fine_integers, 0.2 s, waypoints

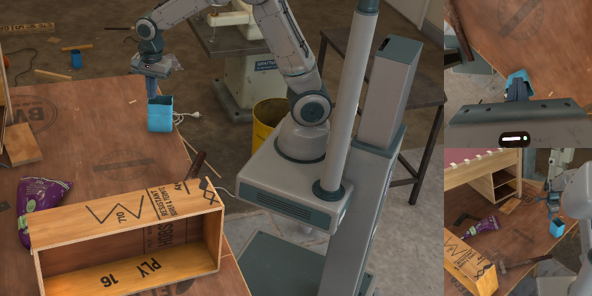R 517 99 162, 0 0 -100, 99 16 0, 0. Camera -342 1425 1137, 34 -73 -59, -89 -46 6
51744,9881,16217,20379,23905,-72,47

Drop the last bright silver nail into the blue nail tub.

52489,5268,15134,20377,23886,-120,45
